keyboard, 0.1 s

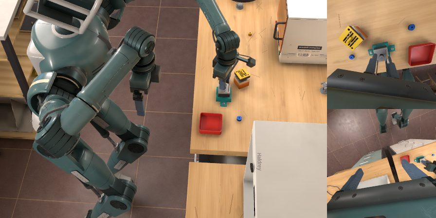R -95 1076 874, 0 100 0, 20 0 98, 110. L 160 1376 1162, 0 100 0, -50 0 -86, 26. Base. Camera 1448, -3 79 61, 100 4 0

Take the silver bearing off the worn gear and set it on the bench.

L> x26
